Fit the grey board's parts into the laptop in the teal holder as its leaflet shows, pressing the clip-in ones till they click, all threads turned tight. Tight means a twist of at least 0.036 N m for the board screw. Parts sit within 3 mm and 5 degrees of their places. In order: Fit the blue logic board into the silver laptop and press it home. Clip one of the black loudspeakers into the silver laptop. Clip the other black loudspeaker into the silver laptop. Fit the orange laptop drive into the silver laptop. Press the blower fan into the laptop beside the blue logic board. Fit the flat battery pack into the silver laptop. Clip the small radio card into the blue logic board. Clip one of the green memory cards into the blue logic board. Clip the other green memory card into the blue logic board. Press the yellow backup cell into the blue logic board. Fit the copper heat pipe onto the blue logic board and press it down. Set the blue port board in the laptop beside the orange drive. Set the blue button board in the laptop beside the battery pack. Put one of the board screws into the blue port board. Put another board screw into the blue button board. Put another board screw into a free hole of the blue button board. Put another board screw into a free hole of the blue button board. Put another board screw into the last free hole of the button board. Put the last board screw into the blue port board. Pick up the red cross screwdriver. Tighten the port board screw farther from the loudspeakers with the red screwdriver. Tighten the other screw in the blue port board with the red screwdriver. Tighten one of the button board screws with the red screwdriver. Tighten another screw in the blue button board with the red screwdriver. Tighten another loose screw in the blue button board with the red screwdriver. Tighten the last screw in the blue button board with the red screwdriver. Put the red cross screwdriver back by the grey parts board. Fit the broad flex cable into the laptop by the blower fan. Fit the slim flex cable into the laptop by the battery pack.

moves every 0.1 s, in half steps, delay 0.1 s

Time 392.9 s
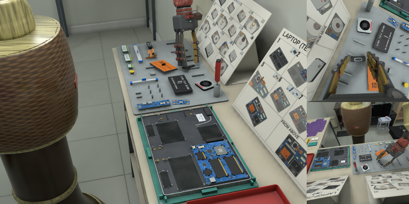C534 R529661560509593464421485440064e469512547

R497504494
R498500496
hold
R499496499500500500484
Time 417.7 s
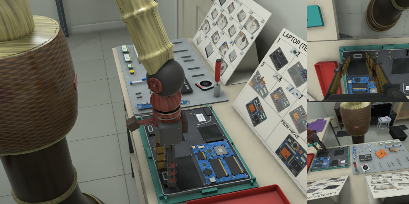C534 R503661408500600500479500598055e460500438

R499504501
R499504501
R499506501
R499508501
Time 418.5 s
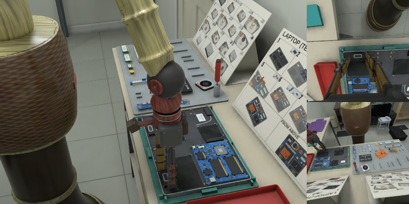C534 R503662408499600500479500598055e461501438

R499516501499500499500
hold
hold
R499512501499500499510
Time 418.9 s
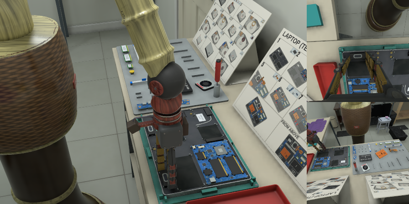C534 R503662408499600500479500598055e461502438

R499506501499500499507
hold
hold
hold
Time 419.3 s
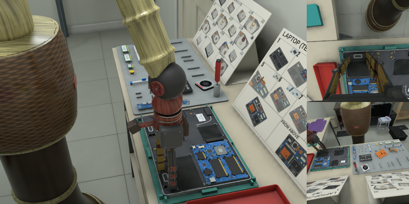C534 R504663407498600500479500598064e461502438

hold
hold
hold
R499486501500500497490
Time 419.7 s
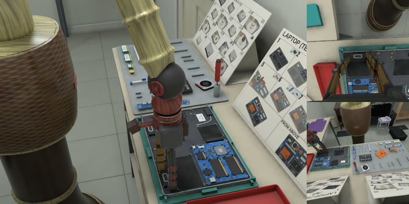C534 R503663408499600499479500598062e461502438

R499470507500500497490
R498454528499500499460
R497446561499498501461
R496458601499496501500
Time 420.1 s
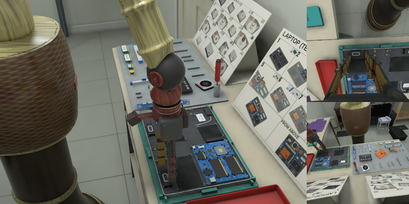C534 R504657411500600499479501598053e460497440

R498474625499494501500
R498488636500492503500
R501494636502490504500
R500498637502488504500
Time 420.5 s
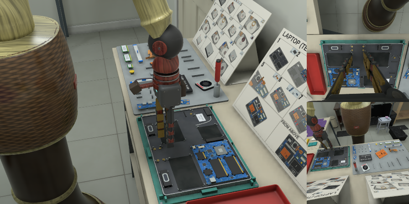C534 R504652436499600497474502597035e461489455

R498498639500488503500
R498496639500488503500
R498496639500488503500
R497500640502488504500
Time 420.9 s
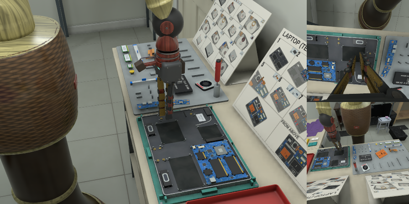C534 R504652464496600496466503594014e464487473

R498498639502486504500
R500498637502486504500
R501498639502488504500
R500498640502488504500
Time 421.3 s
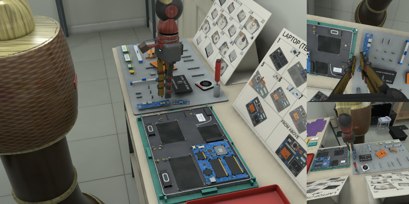C534 R504652493494600494457503590014e465486492

R500498637502488504500
R498498636502488504500
R500498637502488504500
R502496637502488504500
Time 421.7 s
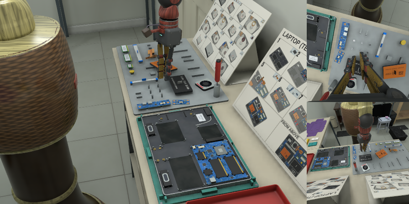C534 R504652521492599492450503586014e465488511

R499498634502490504500
R499500626503492503500
R499500615503492503500
R500502593
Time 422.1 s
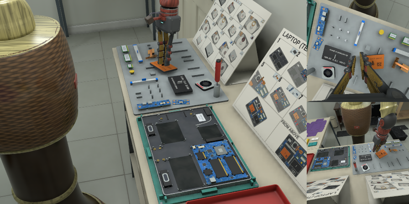C534 R504653549490599491444502582014e463492528

R501504575504496501500
R499508551
R500508535
R498510517
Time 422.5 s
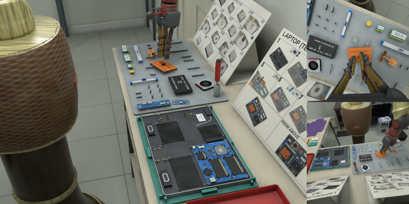C534 R505654563489599491441501581014e462497537

R497508506
R499504499
R499500499
R497500497
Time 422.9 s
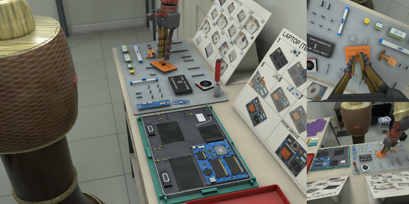C534 R505656565489599492441501581014e463499539

hold
hold
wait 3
R500496494
R498496493
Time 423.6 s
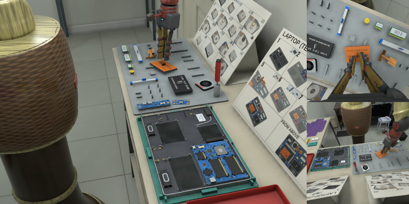C534 R504657565489599492441500581014e463499539

hold
hold
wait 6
R497502497
R496510496500498500500
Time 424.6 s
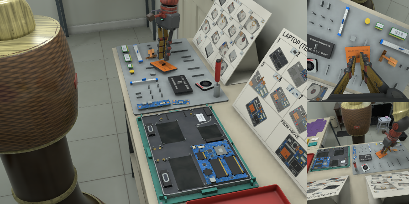C534 R505657564489599492441500581014e463499538

R494518495
R494520495
R496518496
R497512497500500500500
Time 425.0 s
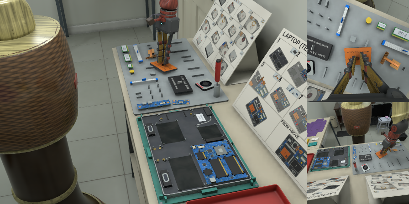C534 R504661564489599492441500581014e464502539

R497504497
R497500497
R497498497
R497498497500498500486
hold
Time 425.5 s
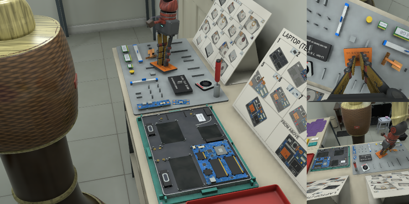C534 R504663564489599491441500581014e464503539

R499496499500500500500
hold
hold
hold
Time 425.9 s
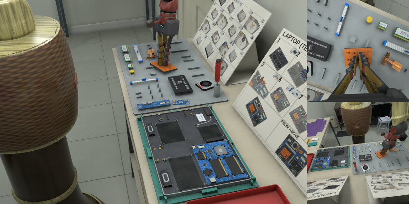C534 R504663564489599491440500580002e464503540

hold
hold
hold
hold
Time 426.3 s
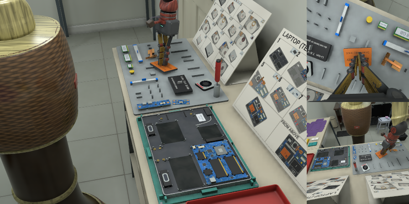C534 R504663564489599491440501580001e464503540

R497482497
R497466494500502500500
R498448476499508499500
R500444450499520499500
R501454424497540497500
